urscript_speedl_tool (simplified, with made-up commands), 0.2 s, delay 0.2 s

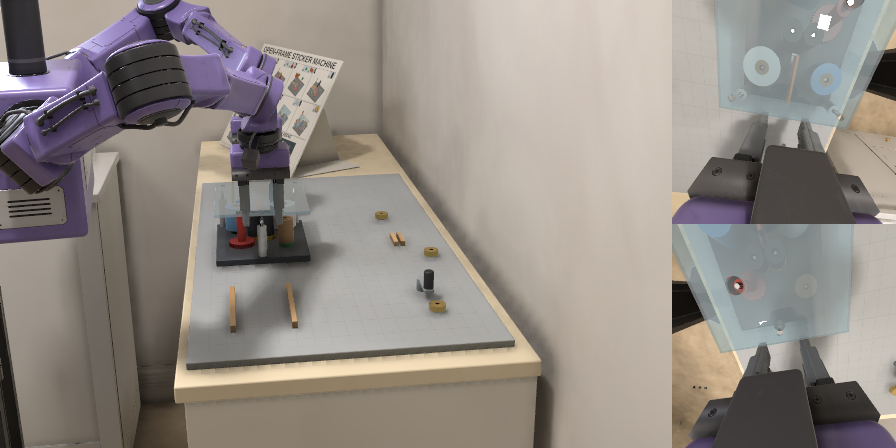R -133 467 1437, -1 100 7, 99 0 11, 44. L -158 468 1665, 1 100 -8, -99 0 -11, 44. Base. Camera 574, -1 32 95, 100 2 0

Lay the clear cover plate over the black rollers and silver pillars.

right: speedl(in_tool([0.002, 0.001, 0.000, 0.00, 0.00, 0.00]), a=5)
right: rq_move(137)
left: speedl(in_tool([0.000, 0.000, 0.000, 0.00, 0.00, 0.00]), a=5)
left: rq_move(136)
set_base([0.000, 0.000, 0.00])
